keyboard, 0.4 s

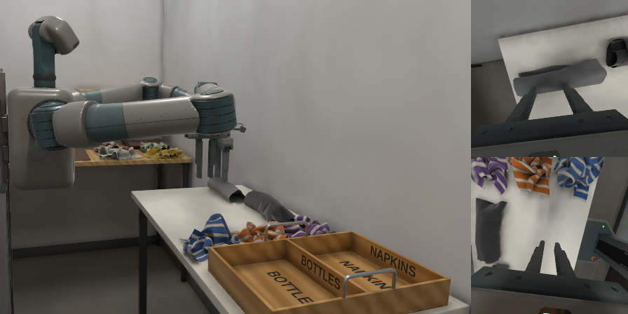R -88 287 1432, 0 100 0, -92 0 -39, 26. L -46 370 1819, 0 100 0, 38 1 -92, 70. Base. Camera 445, 1 16 99, 100 -4 0

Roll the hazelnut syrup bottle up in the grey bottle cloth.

L> f5
